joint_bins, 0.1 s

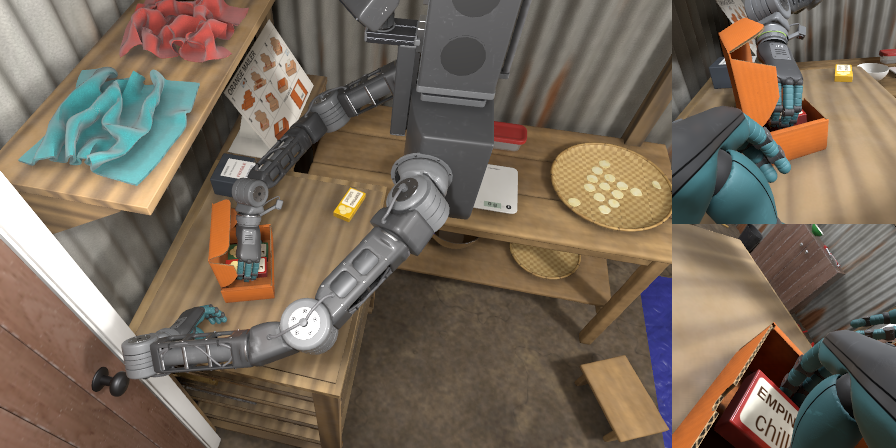R joints 58 -3 -80 67 78 -49 -52, 460 241 59, 19 15 -97, -31 95 8, 51, tips 14 7 124, 21 73 125, 4 73 126, -13 73 122. L joints 55 57 -58 50 118 -105 -77, 463 460 114, -48 -17 -86, -21 97 -8, 52, tips 15 -13 124, 21 -80 125, 4 -81 125, -13 -81 121. Torso joints 745. Base. Camera 73 895 1216, 13 -59 -80, -98 -19 -2

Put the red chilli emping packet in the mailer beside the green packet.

130 127 123 124 133 132 125 95 128 128 128 128 128 128 128 128 128 128 128 128 128 129 128 129 128 128 129 138 128 128 128 128 128 128 128 128 128 128 128 128 127 128 128 128
